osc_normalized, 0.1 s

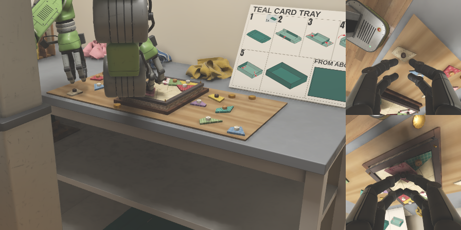R 452 -3 72, 32 -12 -94, 37 93 1, 10, tips 18 -13 147, 18 13 147, -18 7 146, -18 -7 146. L 397 254 63, 9 -12 -99, 80 60 0, 22, tips 19 19 146, 18 -19 147, -18 -18 147, -18 18 147. Base. Camera -603 -762 476, 78 51 -37, 55 -84 0

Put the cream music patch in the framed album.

[0.009, -0.014, -0.010, -0.006, 0.020, 0.000, 1.00, 0.000, 0.000, 0.000, 0.000, 0.000, 0.000, 0.000, 0.000, 0.000, 0.000, 0.000, 0.000, 0.002, -0.002, -0.016, 0.000, 0.000, 0.000, 0.65, 0.000, 0.000, 0.000, 0.000, 0.000, 0.000, 0.000, 0.000, 0.000, 0.000, 0.000, 0.000, 0.000, 0.000, 0.000]
